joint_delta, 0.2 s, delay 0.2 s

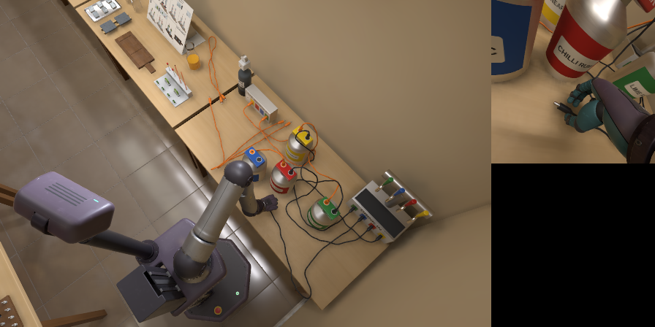R joints -19 67 -10 114 12 -34 19, 489 53 808, -1 4 -100, 98 -20 -1, 21, tips 15 29 124, 24 65 125, 6 65 125, -10 40 66, -21 39 60. Torso joints 813. Base. Camera 181 -180 2332, 22 29 -93, 78 -63 -1

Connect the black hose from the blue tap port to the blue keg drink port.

R501530505482504485503500t500500500i500500500m500500500l501500500 B500500500
